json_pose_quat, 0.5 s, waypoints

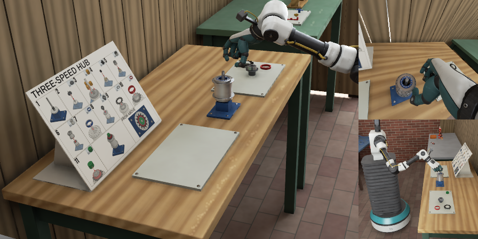R 553 -514 157, 32 19 -93, 58 -81 3, 30, tips 16 16 107, 16 77 107, 6 44 74, -10 41 66, -22 39 59. Base. Camera 428 1012 735, 18 -88 -45, -98 -17 -6
{"arm": {"position": [0.553, -0.514, 0.157], "rotation": [0.043, -0.934, -0.304, -0.184], "gripper": 0.030, "thumb": [0.016, 0.016, 0.107], "index": [0.016, 0.077, 0.107], "middle": [0.006, 0.044, 0.074], "ring": [-0.010, 0.041, 0.066], "little": [-0.022, 0.039, 0.059]}, "base": [0.000, 0.000, 0.000]}

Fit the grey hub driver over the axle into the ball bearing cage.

{"arm": {"index": [0.016, 0.078, 0.107], "little": [-0.021, 0.039, 0.059]}, "base": [-0.010, -0.028, 0.015]}
